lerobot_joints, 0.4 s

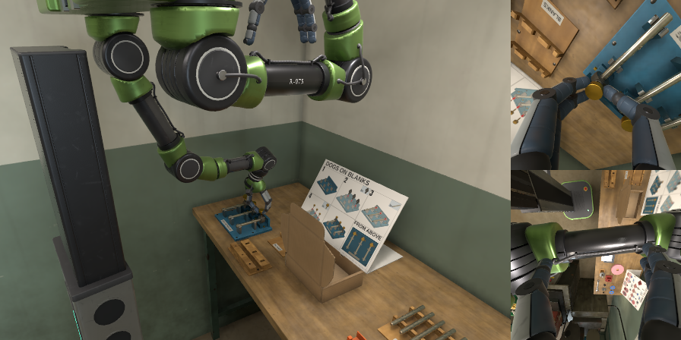R joints 0 78 130 0 112 0, 261 -219 1630, 0 0 -100, 100 0 0, 126, tips 0 -75 146, 12 74 147, -12 74 147. L joints -1 17 69 -23 -99 -63, 565 227 939, 11 -22 -97, -46 86 -25, 17, tips 0 18 145, 12 -16 146, -12 -15 146. Torso joints 835. Base. Camera -189 -737 1642, 55 74 -39, 80 -60 0
{"right_j1.pos": -0.3, "right_j2.pos": 77.9, "right_j3.pos": 130.4, "right_j4.pos": -0.3, "right_j5.pos": 112.0, "right_j6.pos": 0.1, "right_grip.pos": 100, "right_thumb_x.pos": 0.0, "right_thumb_y.pos": -74.8, "right_thumb_z.pos": 145.6, "right_index_x.pos": 11.5, "right_index_y.pos": 73.6, "right_index_z.pos": 146.7, "right_middle_x.pos": -11.5, "right_middle_y.pos": 73.6, "right_middle_z.pos": 146.7, "left_j1.pos": -0.7, "left_j2.pos": 17.5, "left_j3.pos": 69.5, "left_j4.pos": -22.6, "left_j5.pos": -99.3, "left_j6.pos": -62.5, "left_grip.pos": 13, "left_thumb_x.pos": 0.0, "left_thumb_y.pos": 17.9, "left_thumb_z.pos": 144.6, "left_index_x.pos": 11.5, "left_index_y.pos": -16.3, "left_index_z.pos": 145.7, "left_middle_x.pos": -11.5, "left_middle_y.pos": -15.3, "left_middle_z.pos": 146.2, "t1.pos": 834.9, "forward.pos": 0.0, "left.pos": 0.0, "turn_left.pos": 0.0}

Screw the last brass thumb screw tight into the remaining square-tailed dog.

{"right_j1.pos": -0.3, "right_j2.pos": 77.9, "right_j3.pos": 130.5, "right_j4.pos": -0.2, "right_j5.pos": 111.9, "right_j6.pos": 0.1, "right_grip.pos": 100, "right_thumb_x.pos": 0.0, "right_thumb_y.pos": -74.8, "right_thumb_z.pos": 145.6, "right_index_x.pos": 11.5, "right_index_y.pos": 73.6, "right_index_z.pos": 146.8, "right_middle_x.pos": -11.5, "right_middle_y.pos": 73.6, "right_middle_z.pos": 146.8, "left_j1.pos": -0.9, "left_j2.pos": 15.2, "left_j3.pos": 72.8, "left_j4.pos": -22.4, "left_j5.pos": -74.1, "left_j6.pos": -120.0, "left_grip.pos": 2, "left_thumb_x.pos": 0.0, "left_thumb_y.pos": 4.1, "left_thumb_z.pos": 139.2, "left_index_x.pos": 11.5, "left_index_y.pos": -6.9, "left_index_z.pos": 142.1, "left_middle_x.pos": -11.5, "left_middle_y.pos": -5.4, "left_middle_z.pos": 142.6, "t1.pos": 835.0, "forward.pos": 0.1, "left.pos": -0.1, "turn_left.pos": 0.0}
